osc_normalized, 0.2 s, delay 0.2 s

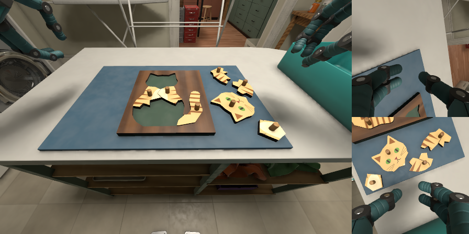R 429 -261 146, 16 21 -96, 95 -31 9, 26, tips 0 -22 145, 12 21 147, -12 21 147. L 498 286 141, 61 1 -80, 76 -30 57, 26, tips 0 22 146, 12 -21 147, -12 -21 147. Base. Head 0 50. Camera 184 0 240, 64 0 -77, 0 -100 0

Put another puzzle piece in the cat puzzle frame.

[0.150, 0.076, -0.129, -0.130, 0.076, 0.120, 0.58, 0.000, 0.000, 0.000, 0.000, 0.000, 0.000, 0.000, 0.000, 0.000, 0.000, 0.000, 0.000, 0.000, 0.000, 0.000, 0.58, 0.000, 0.000, 0.000, 0.000, 0.000, 0.000, 0.000, 0.000, 0.000, 0.000, 0.000, 0.000, 0.000, 0.000]
